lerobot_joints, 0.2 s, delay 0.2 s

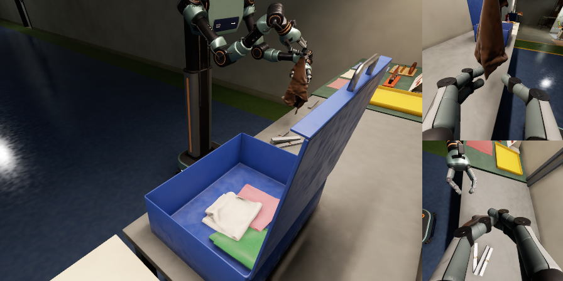R joints 42 -2 92 39 -105 13, 632 -73 1189, 32 64 -70, 91 0 42, 0, tips 0 0 144, 12 0 146, -12 7 146. L joints 18 8 78 77 -77 11, 586 83 1012, 29 -91 -31, -95 -30 0, 29, tips 0 24 145, 12 -23 147, -12 -23 146. Torso joints 823. Base. Camera 1109 -1222 1458, -56 63 -54, 74 67 0
{"right_j1.pos": 42.0, "right_j2.pos": -2.5, "right_j3.pos": 92.5, "right_j4.pos": 39.0, "right_j5.pos": -105.0, "right_j6.pos": 12.8, "right_grip.pos": 0, "right_thumb_x.pos": 0.0, "right_thumb_y.pos": 0.4, "right_thumb_z.pos": 144.5, "right_index_x.pos": 11.5, "right_index_y.pos": -0.1, "right_index_z.pos": 145.8, "right_middle_x.pos": -11.5, "right_middle_y.pos": 7.3, "right_middle_z.pos": 145.7, "left_j1.pos": 18.4, "left_j2.pos": 7.9, "left_j3.pos": 77.8, "left_j4.pos": 77.4, "left_j5.pos": -76.9, "left_j6.pos": 10.9, "left_grip.pos": 23, "left_thumb_x.pos": 0.0, "left_thumb_y.pos": 23.9, "left_thumb_z.pos": 145.3, "left_index_x.pos": 11.5, "left_index_y.pos": -22.7, "left_index_z.pos": 147.0, "left_middle_x.pos": -11.5, "left_middle_y.pos": -22.6, "left_middle_z.pos": 146.2, "t1.pos": 823.1, "forward.pos": 0.0, "left.pos": 0.0, "turn_left.pos": 0.0}

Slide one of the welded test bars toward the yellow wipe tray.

{"right_j1.pos": 42.0, "right_j2.pos": -2.5, "right_j3.pos": 92.5, "right_j4.pos": 39.0, "right_j5.pos": -105.0, "right_j6.pos": 12.8, "right_grip.pos": 0, "right_thumb_x.pos": 0.0, "right_thumb_y.pos": 23.8, "right_thumb_z.pos": 128.2, "right_index_x.pos": 11.5, "right_index_y.pos": -18.9, "right_index_z.pos": 134.9, "right_middle_x.pos": -11.5, "right_middle_y.pos": -11.7, "right_middle_z.pos": 135.8, "left_j1.pos": 18.4, "left_j2.pos": 7.9, "left_j3.pos": 77.8, "left_j4.pos": 77.4, "left_j5.pos": -76.9, "left_j6.pos": 10.9, "left_grip.pos": 24, "left_thumb_x.pos": 0.0, "left_thumb_y.pos": 24.0, "left_thumb_z.pos": 145.3, "left_index_x.pos": 11.5, "left_index_y.pos": -22.8, "left_index_z.pos": 146.9, "left_middle_x.pos": -11.5, "left_middle_y.pos": -22.7, "left_middle_z.pos": 146.2, "t1.pos": 823.1, "forward.pos": 0.1, "left.pos": -0.1, "turn_left.pos": 0.0}
